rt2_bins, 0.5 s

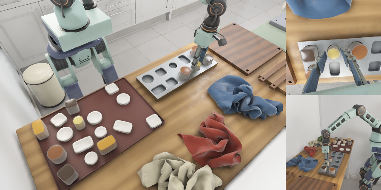R 498 387 60, 0 0 -100, 17 -99 0, 49. Base. Camera 868 -256 669, -48 40 -78, 62 79 2

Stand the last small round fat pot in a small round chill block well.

0 124 91 175 128 128 128 165 128 128 128
